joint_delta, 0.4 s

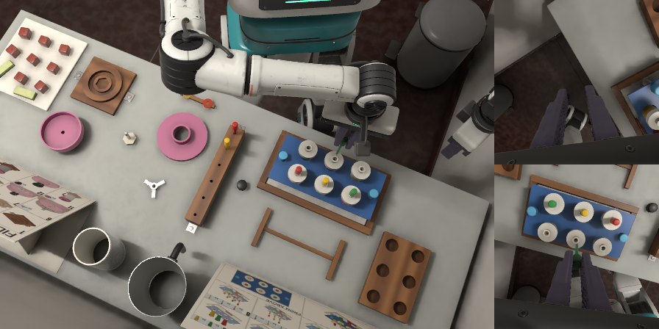R joints 112 2 -96 86 -68 87 -77, 396 60 217, 0 -1 -100, -35 -94 1, 13. L joints 97 66 -89 114 95 -95 87, 409 311 162, 0 0 -100, 64 -77 0, 28. Torso joints 370. Base. Camera 728 -158 1185, -29 1 -96, 7 100 -1

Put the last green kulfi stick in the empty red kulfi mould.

R487501491511484481506487 L500500500500500501499500 B500500500
